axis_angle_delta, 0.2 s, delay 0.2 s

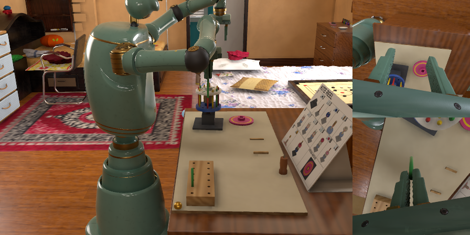R 398 -100 289, 0 -1 -100, 81 58 -1, 7. L 462 344 374, 1 0 -100, 99 -11 1, 52. Base. Camera 382 -1775 730, -7 93 -35, 100 6 -3

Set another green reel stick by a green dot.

right position: -1.9 8.1 1.8; rotation: 0.05 0.01 1.00 8.1; gripper: 0.0
left position: 0.0 0.0 0.0; rotation: -0.99 -0.11 0.00 0.1
